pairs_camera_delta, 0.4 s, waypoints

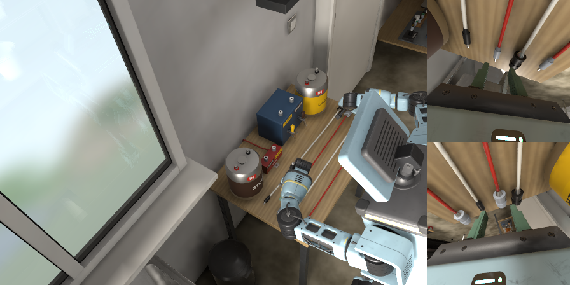R 738 -178 2133, 32 12 94, -80 -49 34, 50. L 341 275 1857, -23 80 56, 80 48 -35, 41. Base. Camera 2525, -16 -61 -78

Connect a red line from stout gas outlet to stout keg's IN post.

R: position x=+9 y=+0 z=+48 rotation rx=-2.1 ry=+2.7 rz=-1.5 grip=-9 | L: position x=-19 y=+31 z=+36 rotation rx=-4.9 ry=+5.8 rz=-3.3 grip=-7 | base forward=+0 left=+0 turn_left=+0.0
